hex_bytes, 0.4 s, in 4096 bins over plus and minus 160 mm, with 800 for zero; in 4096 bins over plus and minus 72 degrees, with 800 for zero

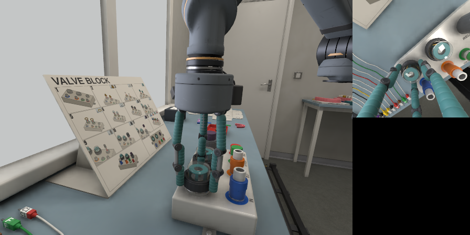R 50 191 314, 1 100 0, 27 0 96, 57. Camera 269, 1 22 97, 100 -3 0

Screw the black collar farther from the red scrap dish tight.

8008008007FF802D369F7
